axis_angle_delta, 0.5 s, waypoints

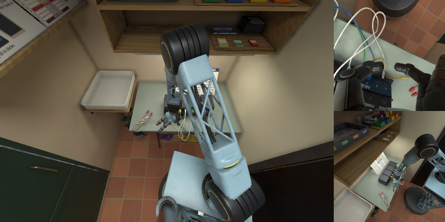R 477 312 91, 0 0 -100, -61 79 0, 24, tips 0 -25 158, 30 125 157, 0 22 160, -30 125 157. Base. Camera 8 224 1000, 53 16 -83, 28 -96 0

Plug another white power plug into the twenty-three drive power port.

position: 0.4 -4.5 -2.6; rotation: -0.03 0.02 -1.00 13.9; gripper: 1.1; thumb: 0.0 0.7 -0.2; index: 0.0 -0.7 0.6; middle: 0.0 -1.1 -0.4; ring: 0.0 -0.4 0.3
base: 0.0 0.0 0.0
